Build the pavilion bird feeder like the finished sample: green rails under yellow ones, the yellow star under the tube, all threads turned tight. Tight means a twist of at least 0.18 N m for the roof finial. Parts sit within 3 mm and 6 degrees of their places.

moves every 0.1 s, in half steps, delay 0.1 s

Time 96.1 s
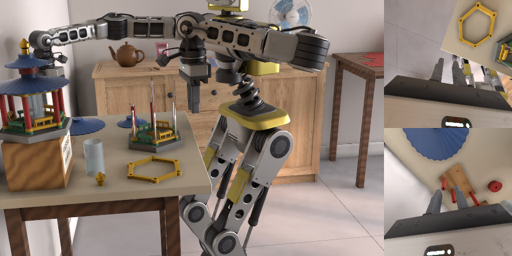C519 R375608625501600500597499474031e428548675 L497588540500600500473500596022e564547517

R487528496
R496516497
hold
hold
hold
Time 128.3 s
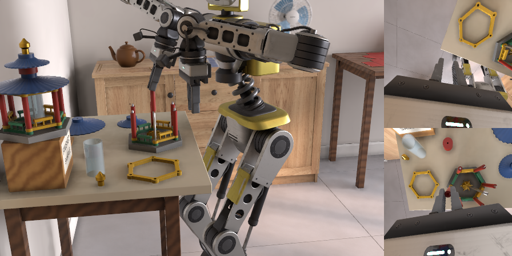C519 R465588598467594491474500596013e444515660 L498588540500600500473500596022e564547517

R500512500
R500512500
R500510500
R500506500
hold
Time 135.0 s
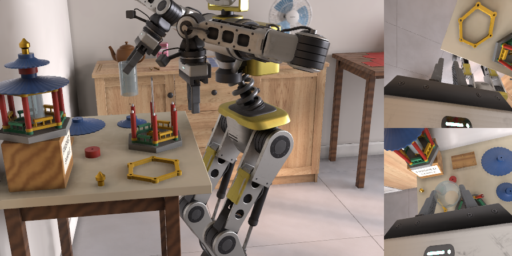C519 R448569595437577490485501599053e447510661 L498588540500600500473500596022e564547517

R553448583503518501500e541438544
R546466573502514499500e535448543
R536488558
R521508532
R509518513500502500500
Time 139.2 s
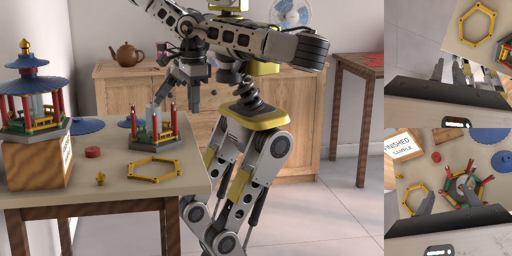C519 R467598602441580496494500600066e454517645 L498588540500600500473500596022e564547517

R467532396505468466500
R470540401509466464464
R470550410510464463500
R473560424512462462500
R480574456515462463500
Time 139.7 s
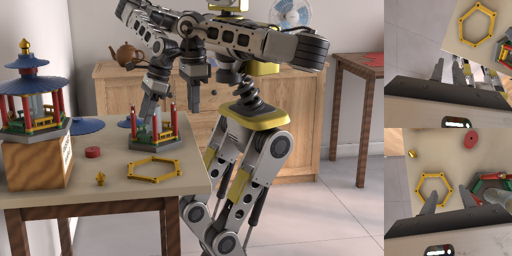C519 R459607575471595490466499594036e446533643 L498588540500600500473500596022e564547517

R489586488517466467500
R499584512514474475500
R505572522510482484500
R505552518505490493500
R502534508
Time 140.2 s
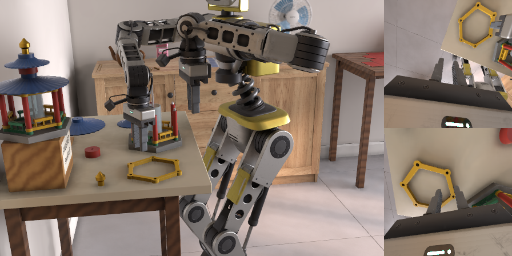C519 R457628572499600499442500581030e445553640 L497588540500600500473500596022e564547517

R501516502
hold
R500500500
hold
R500502500
R498512501
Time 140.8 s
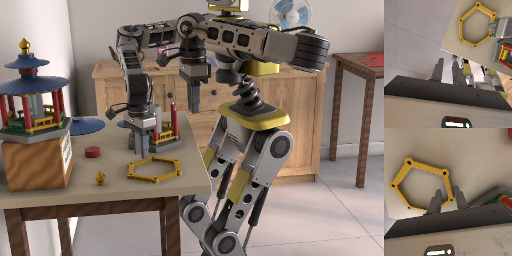C519 R457632573500600500440500580030e445555640 L498588540500600500473500596022e564547517

R499524503
R499528503500498500500
R500524500
R500516500
R500506500498500501470
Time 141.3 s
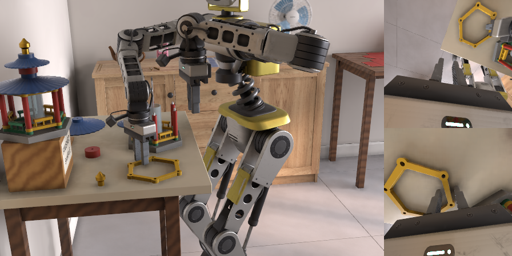C519 R457638573500600500440500580030e445559640 L498588540500600500473500596022e564547517

R500502500
hold
hold
R500498500
R500486500
R500466500
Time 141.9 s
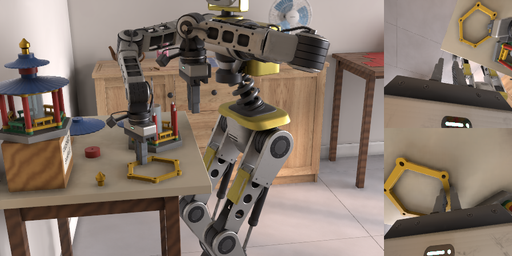C519 R457638573500600500440500580011e445559640 L497588540500600500473500596022e564547517

R499436503
R500410509
R498392519e483432524
R498386528502500499500e484428531
R498386537e484428539
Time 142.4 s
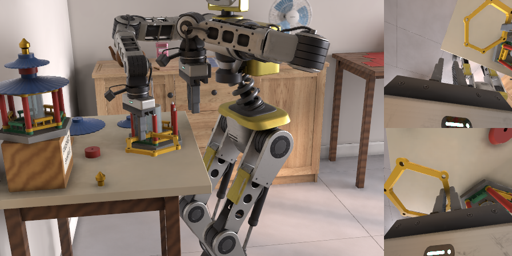C519 R457616576499600499440500580011e442547644 L497588540500600500473500596022e564547517

R499390546
R496396558
R496402567
R495410579
R494422590
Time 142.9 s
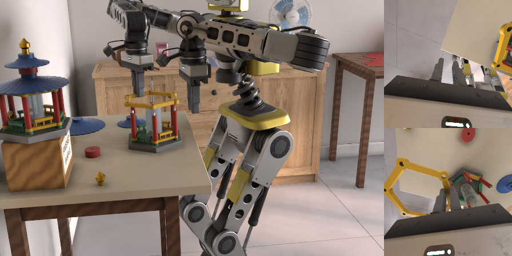C519 R456588591500600500440500580011e437530658 L498588540500600500473500596022e564547517

R494440602
R493462609e485480604
R492500612e486498608
R494536606e486518601
R493572584
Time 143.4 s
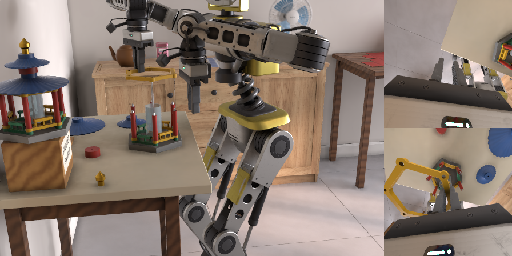C519 R454578619499600499440500580011e433523685 L498588540500600500473500596022e564547517

R497594560
R499594534
R499580516
R499556507
R499534503
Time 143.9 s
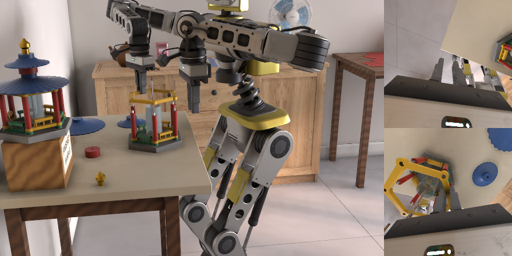C519 R454601631500600500440500580011e429535697 L498588540500600500473500596022e564547517

R500516500
Re501496497
hold
hold
hold
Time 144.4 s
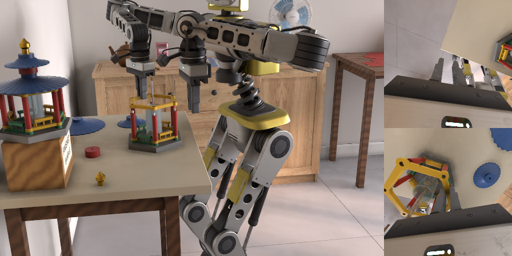C519 R454604631500600500440500580011e428536697 L498588540500600500473500596022e564547517

R500504500
R502510499
R502512499500502500500
R500510500
R500510500
R500512500
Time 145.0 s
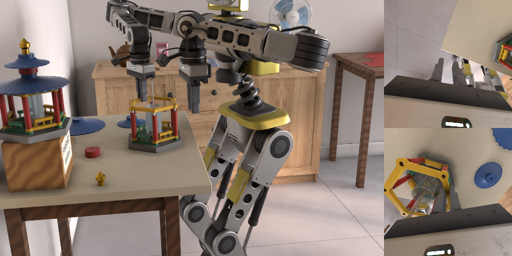C519 R454606631500600500440500580011e428537697 L498588540500600500473500596022e564547517

R500510500
R500506500
hold
hold
hold
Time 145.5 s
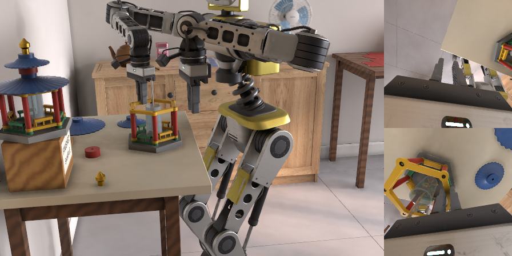C519 R454608631500600500440500580011e428539696 L498588540500600500473500596022e564547517

hold
hold
hold
R500502500500500500515
hold
R500502500
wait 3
R500486500
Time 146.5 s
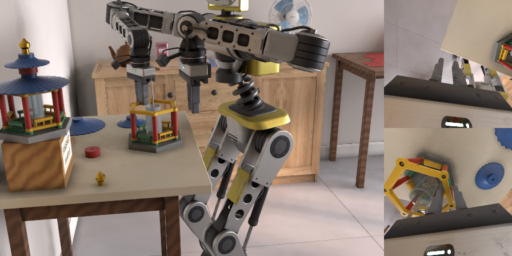C519 R454608631500600500440500580026e428539696 L498588540500600500473500596022e564547517

R496472502
R476466510500504500500
R454470524500510500500
R427488537500520500500
R406508545500526500500
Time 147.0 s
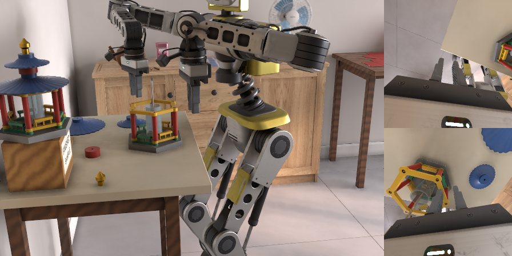C519 R447601634500600500445500583026e429537702 L498588540500600500473500596022e564547517

R396520551500530500500e515516564
R395524553500534500532e516512553
R396524551500534500500
R397528550501534502500
R397532550501532502500
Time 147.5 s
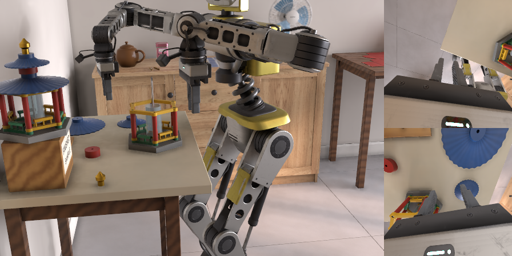C519 R419607648501600500472500596058e432541717 L498588540500600500473500596022e564547517

R398536552500532500500
R402540550500528500500
R408546544501522502500
R428552534501514502500
R449554524
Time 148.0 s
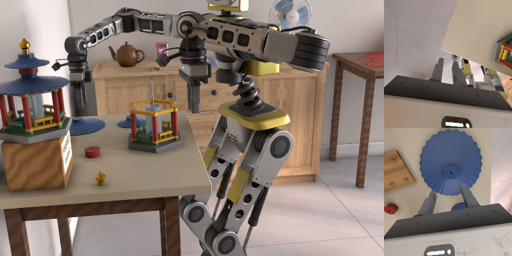C519 R393618661501600500497500600058e433547719 L498588540500600500473500596022e564547517

R472542512499502503500
R490528503
R497514499
hold
hold
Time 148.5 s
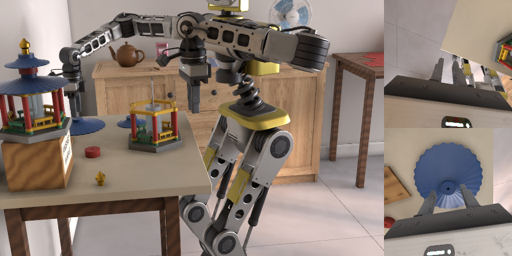C519 R387627664500600500499500600058e431552717 L498588540500600500473500596022e564547517

hold
R503512501
R504524500
R503530501
R502524499e494504492
R502516499
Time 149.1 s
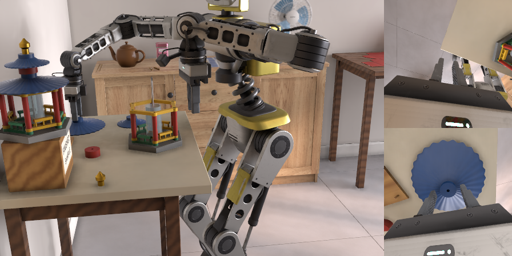C519 R388631663500600500499500600058e431554717 L498588540500600500473500596022e564547517

R499506498500500500471
hold
hold
hold
R501498502
R501484502
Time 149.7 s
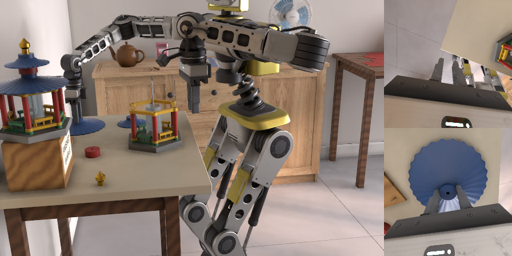C519 R388633663500600500499500600038e431554716 L498588540500600500473500596022e564547517

R502464499
R512432492
R521404485
R539394476
R556396465
